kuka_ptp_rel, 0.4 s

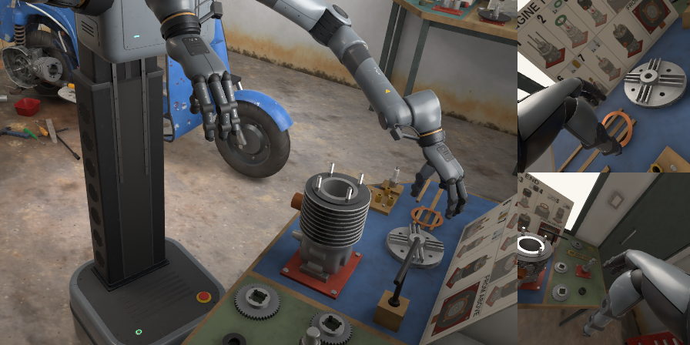R joints 93 83 -76 132 -115 77 -97, 476 -134 344, 13 -1 -99, 98 -13 13, 96, tips 17 -13 122, 29 106 123, 6 107 125, -18 107 121. L joints 27 58 -42 81 47 -40 33, 651 393 60, 1 -4 -100, -100 -3 -1, 82, tips 16 3 124, 28 -96 125, 6 -96 125, -13 -40 67. Torso joints 706. Base. Camera 1098 -606 755, -60 58 -55, 65 76 9

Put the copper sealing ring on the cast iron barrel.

L: PTP_REL {A1 0.35, A2 -0.43, A3 -0.21, A4 -0.87, A5 0.20, A6 0.27, A7 -0.44}
L: GRIP(81.9)
